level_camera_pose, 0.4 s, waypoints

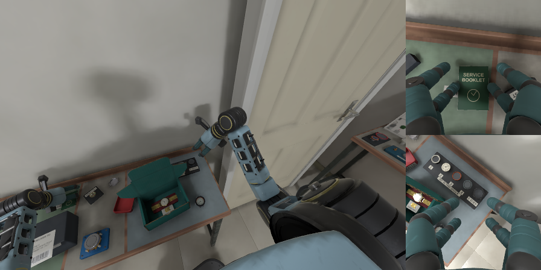R -8 470 410, -45 86 25, 50 0 87, 40, tips 19 -28 131, 19 28 131, -19 28 131, -19 -28 131. L -599 643 277, -25 84 48, 89 0 45, 68, tips 19 42 131, 19 -42 131, -19 -31 132, -19 32 132. Base. Camera 1519, 0 70 72, 100 0 0
R498617353455586525550500587040t500500500i500500500m500500500r500500500 L350661319475584548589500545068t500500500i500500500m500500500r500500500 B500500500

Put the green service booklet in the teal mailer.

Lt500501500m500523494r500476494
